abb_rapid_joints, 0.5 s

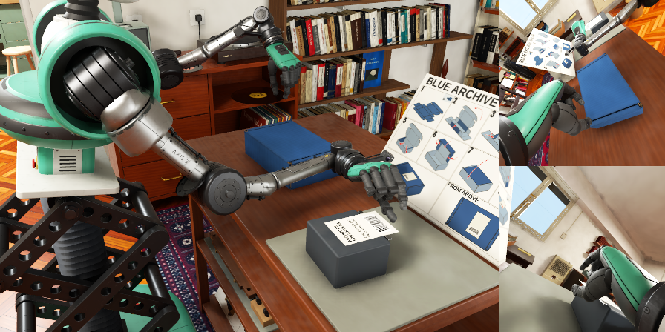R joints 44 6 -12 61 -85 -107 86, 549 -430 827, -16 -84 -52, -8 -52 85, 20, tips 15 22 125, 15 71 125, 6 43 74, -10 40 66, -22 39 60. L joints 68 24 -31 78 75 -95 -46, 589 116 905, -1 0 -100, -17 98 0, 17, tips 15 -24 124, 15 -70 125, 6 -44 74, -10 -40 66, -21 -39 60. Torso joints 182. Base. Camera -4 -962 1298, 37 81 -46, 91 -42 -2
T_ROB_R: MoveAbsJ [43.9,6.1,-11.9,60.6,-84.8,-107.4,86.0], vmax, fine, tool0;
T_ROB_R: g_MoveTo 20.3;
T_ROB_R: Set_thumb [15.1,22.1,124.6];
T_ROB_R: Set_index [15.2,71.3,125.2];
T_ROB_R: Set_middle [6.2,43.5,74.1];
T_ROB_R: Set_ring [-9.9,40.1,66.2];
T_ROB_R: Set_little [-21.5,39.1,59.7];
T_ROB_L: MoveAbsJ [67.7,24.4,-30.7,78.2,74.9,-95.0,-45.8], vmax, fine, tool0;
T_ROB_L: g_MoveTo 17.2;
T_ROB_L: Set_thumb [15.1,-24.4,124.3];
T_ROB_L: Set_index [15.4,-69.5,125.4];
T_ROB_L: Set_middle [6.3,-43.6,73.9];
T_ROB_L: Set_ring [-9.8,-40.4,65.9];
T_ROB_L: Set_little [-21.4,-39.0,59.8];
Set_torso [181.6];
Set_base [0.0,0.0,0.0];

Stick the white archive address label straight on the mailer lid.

T_ROB_R: MoveAbsJ [44.0,5.9,-11.6,58.0,-84.3,-107.0,88.5], vmax, fine, tool0;
T_ROB_R: Set_thumb [15.0,22.2,124.6];
T_ROB_R: Set_index [15.0,71.5,125.2];
T_ROB_R: Set_middle [5.8,43.4,74.6];
T_ROB_R: Set_ring [-10.0,40.1,66.5];
T_ROB_R: Set_little [-21.0,39.8,59.5];
T_ROB_L: g_MoveTo 17.1;
T_ROB_L: Set_thumb [14.9,-24.4,124.2];
T_ROB_L: Set_index [15.3,-69.8,125.3];
T_ROB_L: Set_middle [5.9,-43.7,74.5];
T_ROB_L: Set_ring [-10.6,-40.5,65.8];
T_ROB_L: Set_little [-21.2,-39.0,59.9];
Set_base [0.1,0.0,0.0];
